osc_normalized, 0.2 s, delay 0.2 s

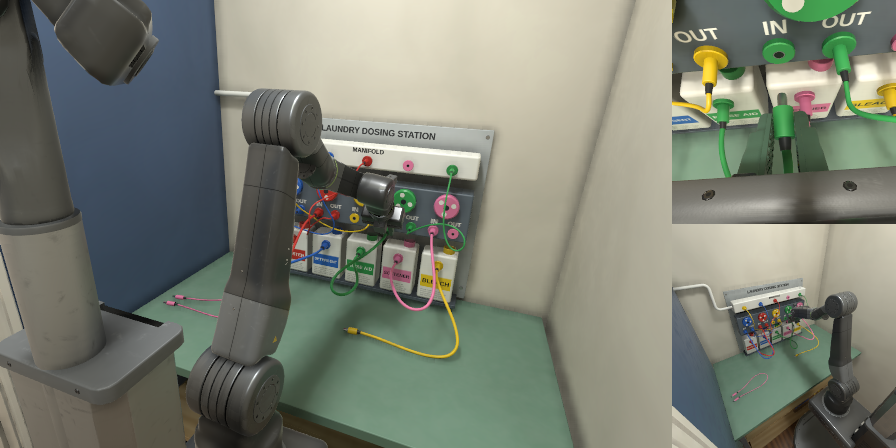R 679 -103 269, 71 -1 -70, -1 -100 0, 16. Base. Camera -345 -300 663, 89 31 -35, 34 -94 4

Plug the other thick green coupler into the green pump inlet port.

[0.000, 0.000, 0.000, 0.000, 0.000, 0.000, 1.00, 0.000, 0.000, 0.000]
